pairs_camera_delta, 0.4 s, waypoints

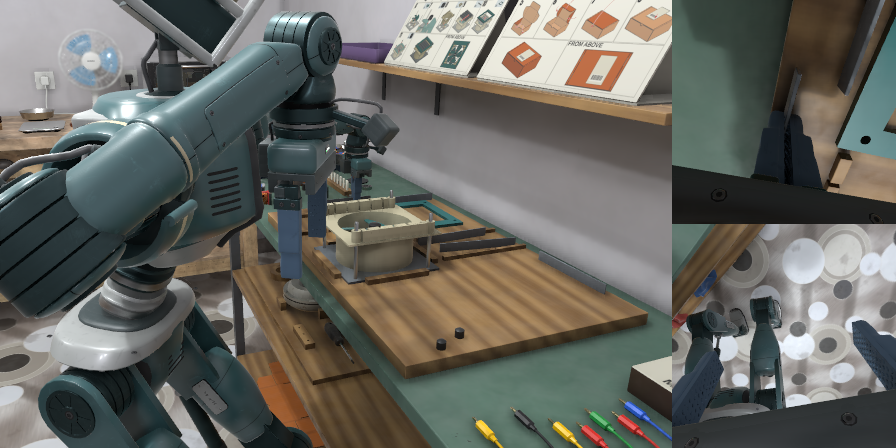R -33 23 649, -1 94 33, -18 32 -93, 110. L 58 -76 1714, -1 94 34, 34 32 -88, 3. Base. Camera 1333, 1 -95 -33

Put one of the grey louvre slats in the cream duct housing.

L: position x=+2 y=-17 z=-10 rotation rx=-0.1 ry=+0.4 rz=+0.3 grip=-3 | base forward=+0 left=+0 turn_left=+0.0
